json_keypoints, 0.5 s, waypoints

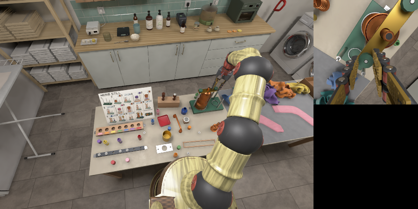R 706 -310 1085, 0 0 -100, 71 71 0, 27. Base. Camera 50 183 1895, 53 -2 -85, -3 -100 0
{"arm": {"points": [706.2, -310.3, 1204.5, 689.1, -326.9, 1084.6, 722.3, -293.8, 1084.4]}, "base": [0.0, 0.0, 0.000]}

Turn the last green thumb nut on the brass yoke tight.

{"arm": {"points": [707.1, -308.8, 1204.3, 690.0, -303.2, 1084.3, 724.0, -315.2, 1084.3]}, "base": [0.2, -0.4, 0.000]}
